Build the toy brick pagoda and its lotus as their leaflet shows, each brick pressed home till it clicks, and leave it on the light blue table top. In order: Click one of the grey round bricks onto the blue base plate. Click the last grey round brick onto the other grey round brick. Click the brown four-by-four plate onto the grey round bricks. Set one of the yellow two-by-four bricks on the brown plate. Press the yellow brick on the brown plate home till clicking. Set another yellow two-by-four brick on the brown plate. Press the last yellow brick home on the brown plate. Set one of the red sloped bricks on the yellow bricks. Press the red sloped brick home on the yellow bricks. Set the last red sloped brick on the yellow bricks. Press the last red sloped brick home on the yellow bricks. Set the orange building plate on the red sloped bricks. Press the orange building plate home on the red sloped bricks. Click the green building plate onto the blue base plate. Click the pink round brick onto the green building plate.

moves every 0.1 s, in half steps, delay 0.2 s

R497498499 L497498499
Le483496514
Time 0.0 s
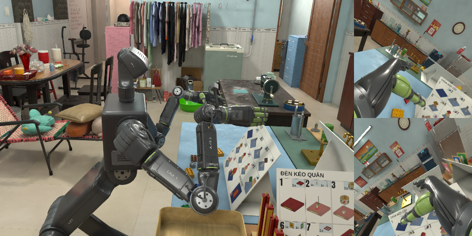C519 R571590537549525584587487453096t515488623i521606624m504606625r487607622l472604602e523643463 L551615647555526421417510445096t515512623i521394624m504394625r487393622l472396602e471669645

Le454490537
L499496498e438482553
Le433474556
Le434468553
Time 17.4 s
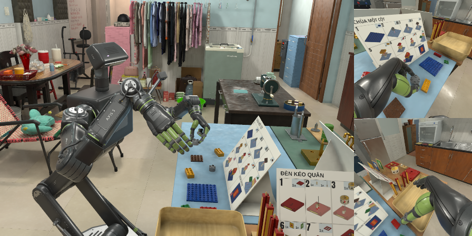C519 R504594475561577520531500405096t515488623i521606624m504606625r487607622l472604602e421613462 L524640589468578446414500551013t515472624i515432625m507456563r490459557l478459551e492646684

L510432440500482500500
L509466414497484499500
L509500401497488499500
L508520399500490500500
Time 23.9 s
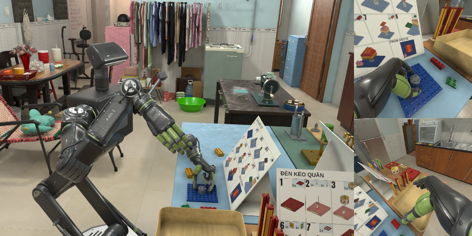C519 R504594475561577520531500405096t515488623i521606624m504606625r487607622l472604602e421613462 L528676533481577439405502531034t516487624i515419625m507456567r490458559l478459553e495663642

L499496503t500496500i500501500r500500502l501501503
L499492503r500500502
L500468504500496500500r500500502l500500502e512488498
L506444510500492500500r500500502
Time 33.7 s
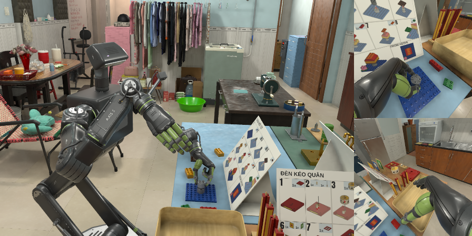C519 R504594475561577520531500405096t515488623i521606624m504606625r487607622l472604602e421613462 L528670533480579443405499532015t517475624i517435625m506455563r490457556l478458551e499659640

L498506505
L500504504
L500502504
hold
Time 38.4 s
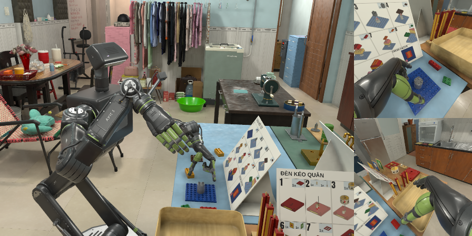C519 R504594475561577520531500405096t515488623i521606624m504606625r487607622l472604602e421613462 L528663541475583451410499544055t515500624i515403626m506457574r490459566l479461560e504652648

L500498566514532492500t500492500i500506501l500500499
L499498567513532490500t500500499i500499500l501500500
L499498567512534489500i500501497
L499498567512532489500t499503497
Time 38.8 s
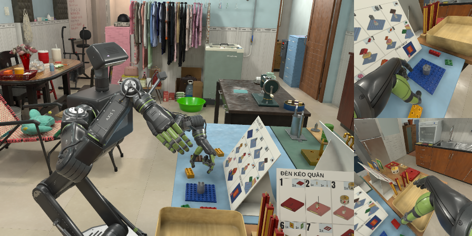C519 R504594475561577520531500405096t515488623i521606624m504606625r487607622l472604602e421613462 L528664556471589466423499564040t515490621i515413624m506457574r490459566l478461559e505646660

L499498567512532489500t500501498
L497498568511532487500t500500499
L496498566511532487500
L496498566508532486500
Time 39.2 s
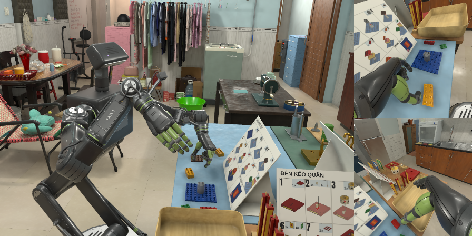C519 R504594475561577520531500405096t515488623i521606624m504606625r487607622l472604602e421613462 L528664571473594481441499580041t515492618i515415619m506457574r490459566l479461560e504641670

L497498568508534486500
L497500568507532484500
L496500566506532485500
L496500566506532485500e480472546
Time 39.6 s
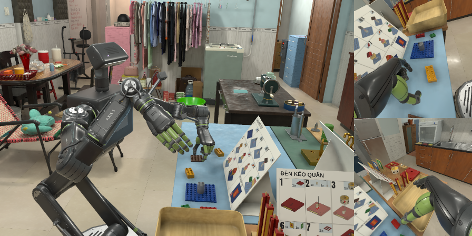C519 R504594475561577520531500405096t515488623i521606624m504606625r487607622l472604602e421613462 L527664585480598493462499592041t515492618i515415619m506457574r490459566l479461560e501637680

L496500566505532484500
L497500568505532484500
L496504566503532485500
L495510553500526488500
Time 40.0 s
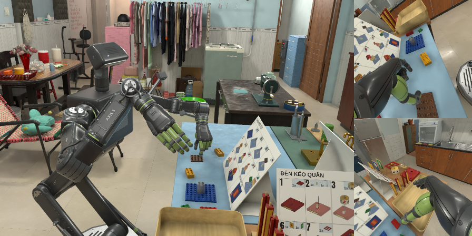C519 R504594475561577520531500405096t515488623i521606624m504606625r487607622l472604602e421613462 L527664600491600500484499599041t515492618i515415619m506457574r490459566l479461560e495631691

L496514539501518493500
L498508522502508495500
hold
L498498501500500500500
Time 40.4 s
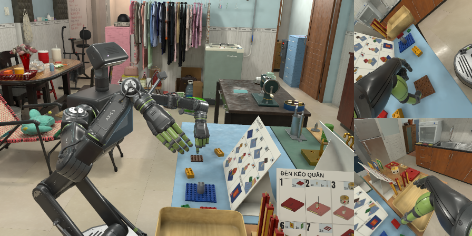C519 R504594475561577520531500405096t515488623i521606624m504606625r487607622l472604602e421613462 L527667611499600501501499600041t515492618i515415619m506457574r490459566l479461560e490628697

hold
hold
hold
hold
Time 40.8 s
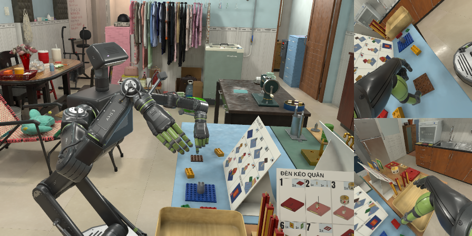C519 R504594475561577520531500405096t515488623i521606624m504606625r487607622l472604602e421613462 L527667611500600501501499600041t515492618i515415619m506457574r490459566l479461560e490628697

L497498499
hold
L497498499
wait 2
L500520504
L499540507
L499548510
L500544509
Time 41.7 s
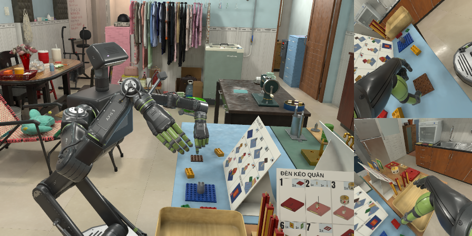C519 R504594475561577520531500405096t515488623i521606624m504606625r487607622l472604602e421613462 L527670611499600501501499600041t515492618i515415619m506457574r490459566l479461560e490629697

L500536504
L498528501
L498516501
hold
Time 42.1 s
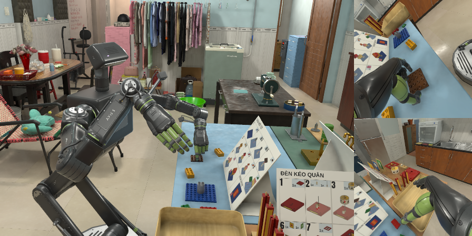C519 R504594475561577520531500405096t515488623i521606624m504606625r487607622l472604602e421613462 L527679612499600501501499600041t515492618i515415619m506457574r490459566l479461560e488631697

hold
hold
Lt500495493i500505493
hold
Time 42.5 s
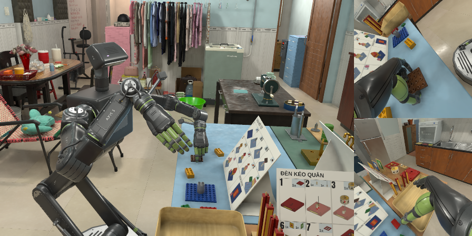C519 R504594475561577520531500405096t515488623i521606624m504606625r487607622l472604602e421613462 L527680612500600501501499600041t515492618i515415618m506457574r490459566l479461560e488631698

Li500502496
Lt500497503i500503503m500500499l500500499
Lt500495500i501506500m500500498r500500498l500499498
L498502501i501506498m500500497r500500497l500500498
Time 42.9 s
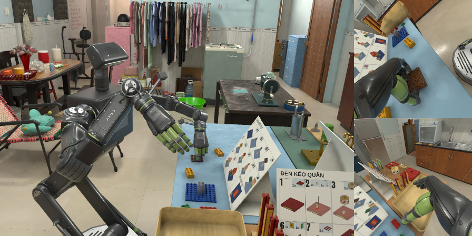C519 R504594475561577520531500405096t515488623i521606624m504606625r487607622l472604602e421613462 L527681612500600501501499600035t515488612i515418613m506457574r490459566l479461559e488631697

Lm500500497l500500498
L498504501t500494498i500506498r500500498l500500498
Lt500493499m500500498r500500498l500499498
Lt500492499i501508499m500500498
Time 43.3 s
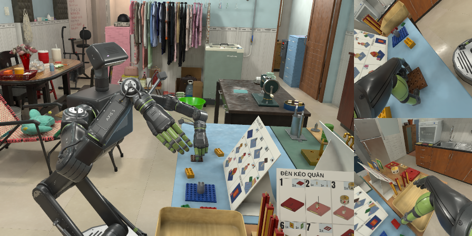C519 R504594475561577520531500405096t515488623i521606624m504606625r487607622l472604602e421613462 L527681612500600501501499600035t515488612i515419612m506456570r490459562l479460556e488631697

hold
Lt501490499i502509499m500500498r500499498l500500499
Li501510498
Lt500488498i501511498l500499498
hold
Lt500487498i501512497m500499498r500499499
Lt501486498i502513497
hold
Lt501484498i502515497m500500499r500500498l500500499
hold
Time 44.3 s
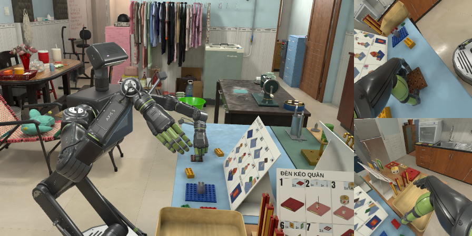C519 R504594475561577520531500405096t515488623i521606624m504606625r487607622l472604602e421613462 L527681612500600501501499600036t515488612i515419612m506455566r490458559l478459553e488631697

Lt501483497i502516496m500500499l500500499
hold
L498488501t501482496i502518495m500500498r499499499l501499499
L497458499
L498428492
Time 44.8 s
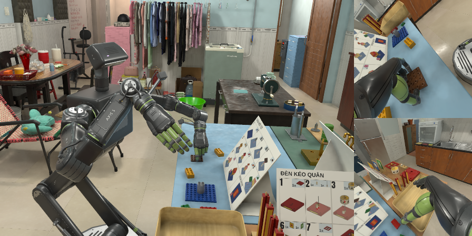C519 R504594475561577520531500405096t515488623i521606624m504606625r487607622l472604602e421613462 L527680612500600501501499600035t515488612i515419612m506455564r490458557l478459552e488631697

L497412479
L497416454500502500500
L497436426
L498464407
